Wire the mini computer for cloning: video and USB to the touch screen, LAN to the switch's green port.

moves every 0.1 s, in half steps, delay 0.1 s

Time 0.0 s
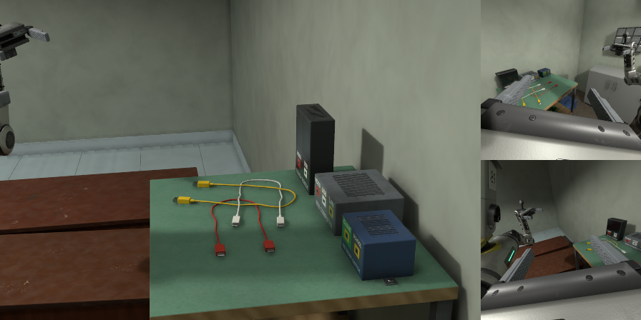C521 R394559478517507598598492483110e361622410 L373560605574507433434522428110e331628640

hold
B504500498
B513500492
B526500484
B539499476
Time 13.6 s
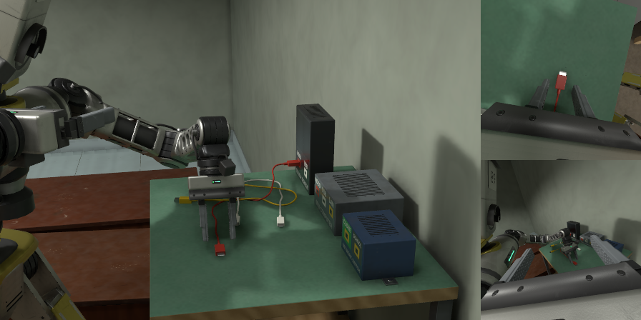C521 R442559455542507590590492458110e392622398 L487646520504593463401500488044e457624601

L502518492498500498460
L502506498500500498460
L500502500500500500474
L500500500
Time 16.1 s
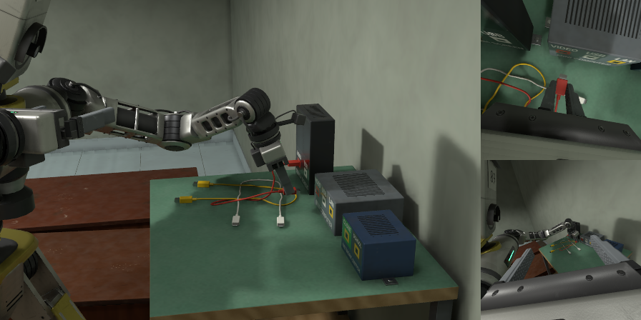C521 R442559455542507590590492458110e392622398 L526638565537593504511500401019e457616608

L506506504
hold
L500500500
hold
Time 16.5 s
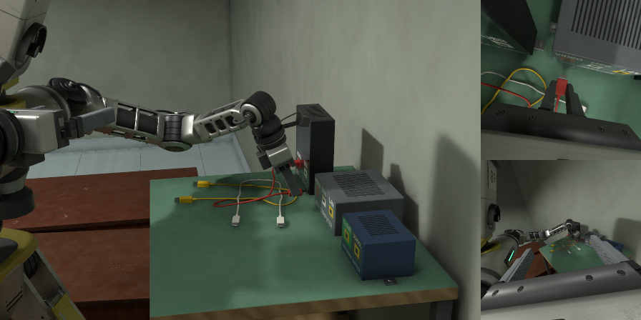C521 R442559455542507590590492458110e392622398 L529640567538592505514500401019e458616608

L502500500
L508500500500500502500
L516500501
L518500501
L518498501
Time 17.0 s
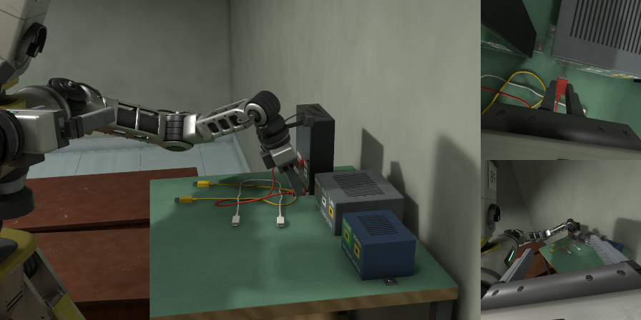C521 R442559455542507590590492458110e392622398 L531640567537593505514500401019e459615607

L518498501
L520500503
L518500503
L516500501
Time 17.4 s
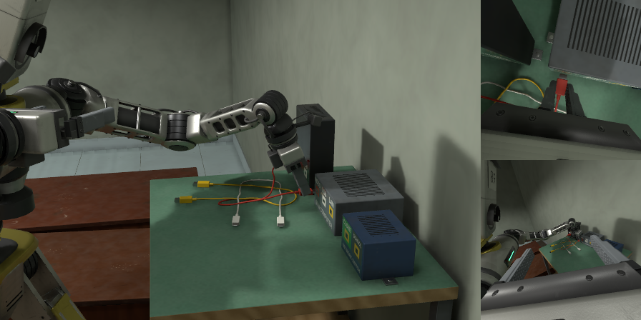C521 R442559455542507590590492458110e392622398 L535640568537593505514500401019e460614605

L516500501
L518500503500500496500
L524500503
L526500505500498492500
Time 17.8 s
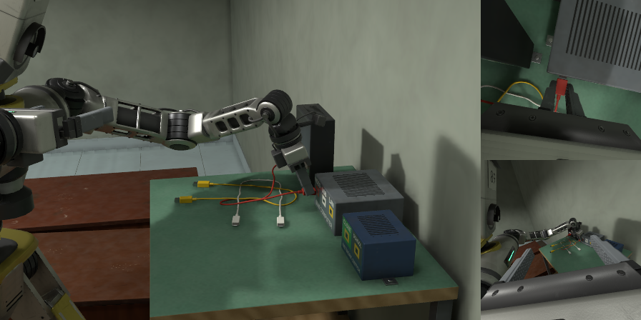C521 R441559455542507590590492458110e392622398 L537640568536593505514500401019e462613603

L528500505
L522500503
L512500502500500494500
L506500502500500496500
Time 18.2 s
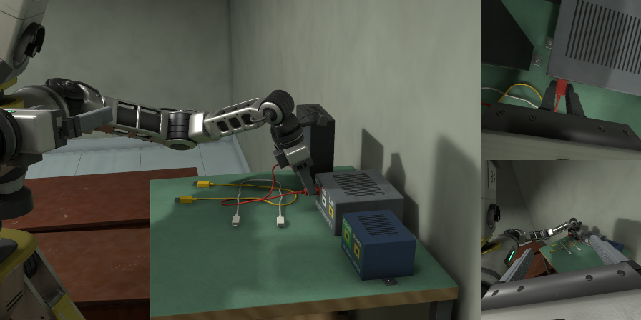C521 R441559455542507590590492458110e392622398 L538640568536593506514500401019e462613602

L500500500500500498500
L496500500
hold
hold
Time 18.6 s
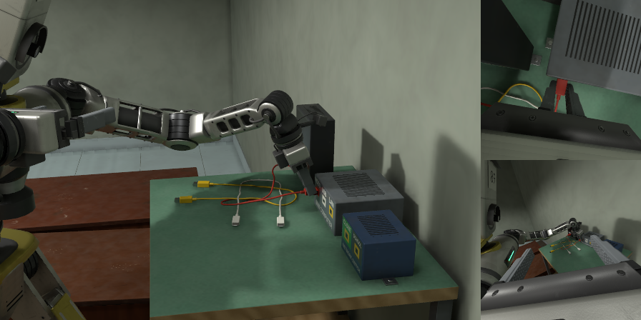C521 R442559455542507590590492458110e392622398 L538640568537593506514500401019e462613603

L498498500500500502500
L500498500500500502518
hold
hold
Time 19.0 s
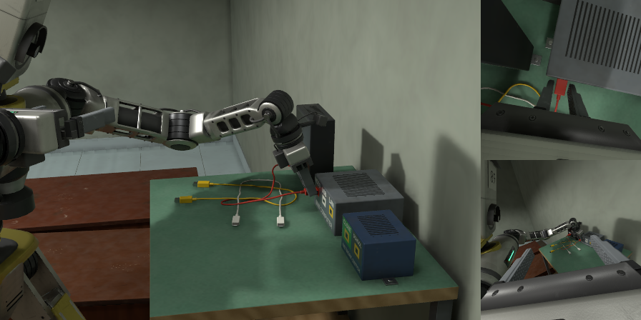C521 R442559455542507590590492458110e392622398 L538640568537593505514500401036e462613603

hold
hold
L492492498500502500500
L482484497500506500500
L476478495500520498500
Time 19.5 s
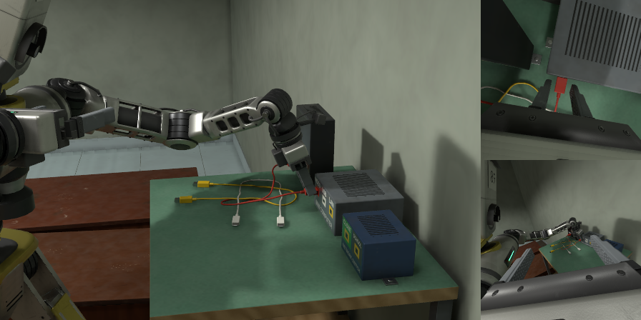C521 R442559455542507590590492458110e392622398 L537638567537593505513500401037e462613604

L478478493500536496503
L482482491500550494500
L482488489498558494500
L482490489498560494500
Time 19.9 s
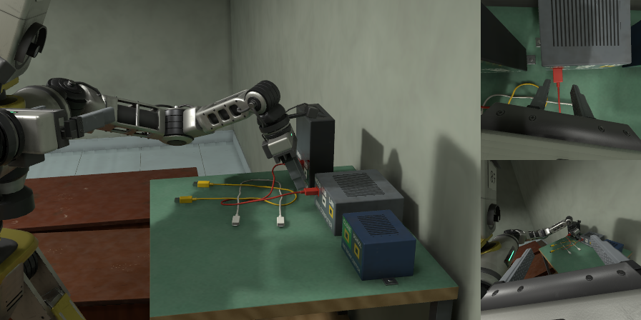C521 R442559455542507590590492458110e392622398 L533634566540592496488500401040e458612609

L482492489498560492500
L481498487496560492500
L479502487496560494500
L479506487496560494500
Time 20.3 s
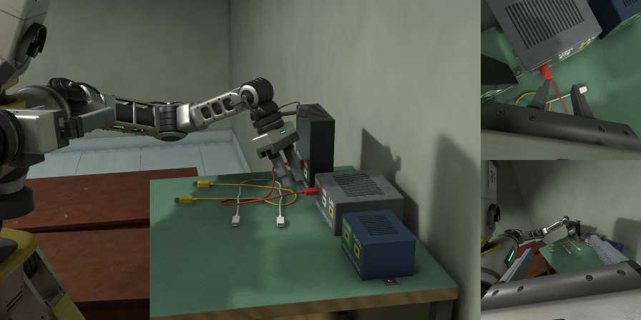C521 R442559455542507590590492458110e392622398 L528633563537589473441500420040e454612616

L481508485494562496500e492510504
L483512487494562496500
L483514487494560496500
L483514487492560496500
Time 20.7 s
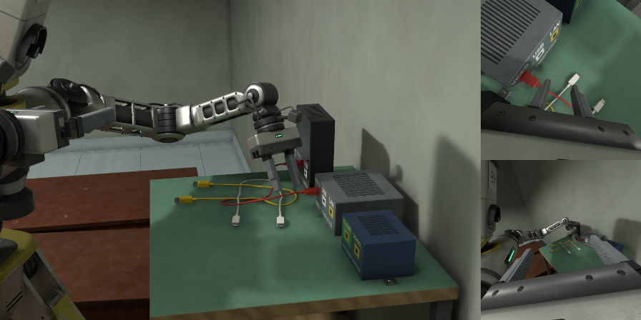C521 R442559455542507590590492458110e392622398 L524635560523586455411500455040e452613618

L485516487492560498500
L487518486494556498500
L489518486494548498500
L494516488496530500500
